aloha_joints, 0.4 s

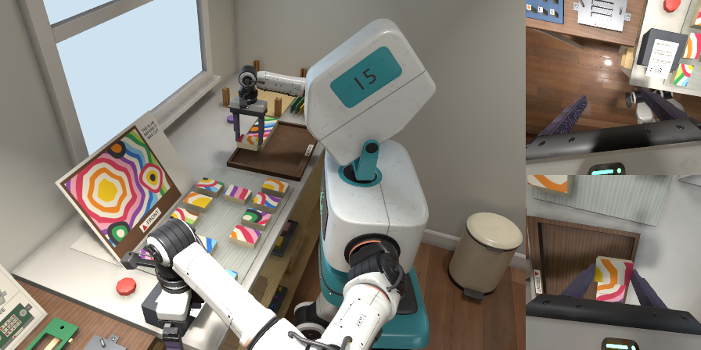R joints 105 85 -94 88 -89 101 -72, 388 -554 936, 0 -1 -100, 97 -25 0, 81. L joints 132 61 -110 100 -68 104 -142, 419 340 1052, 0 0 -100, 0 -100 0, 128. Torso joints 301. Base. Camera 244 796 1805, 5 -79 -61, -100 -7 1
[2.301, 1.065, -1.916, 1.737, -1.182, 1.812, -2.481, 1.00, 1.841, 1.488, -1.647, 1.540, -1.559, 1.770, -1.264, 0.63, 0.301, 0.000, 0.000, 0.000]

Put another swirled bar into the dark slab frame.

[2.301, 1.064, -1.916, 1.737, -1.182, 1.812, -2.481, 1.00, 1.828, 1.489, -1.652, 1.540, -1.562, 1.750, -1.264, 0.56, 0.301, 0.000, 0.000, 0.000]
